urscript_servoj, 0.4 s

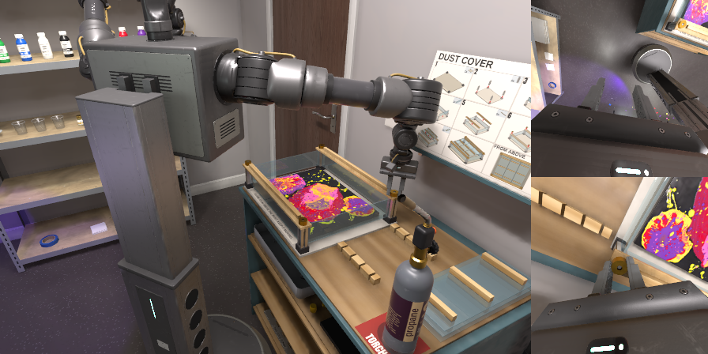R joints 70 68 -93 81 -67 -4 101, 441 -573 969, 0 0 -100, -2 100 0, 25. L joints 141 38 -130 119 -67 31 -53, 451 301 1304, 0 0 -100, -60 -80 0, 50. Torso joints 922. Base. Camera -638 -639 1588, 78 41 -48, 45 -89 -3
servoj([1.2133, 1.1933, -1.6191, 1.4167, -1.1716, -0.0679, 1.7654]) # right
rq_move(197) # right
servoj([2.4652, 0.6622, -2.2671, 2.0782, -1.1765, 0.5482, -0.9306]) # left
rq_move(139) # left
set_torso([0.922])
set_base([0.000, 0.000, 0.0000])

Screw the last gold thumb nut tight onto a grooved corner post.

servoj([1.2133, 1.1934, -1.6185, 1.4179, -1.1723, -0.0685, 1.7672]) # right
rq_move(162) # right
set_base([0.000, 0.000, -0.0001])
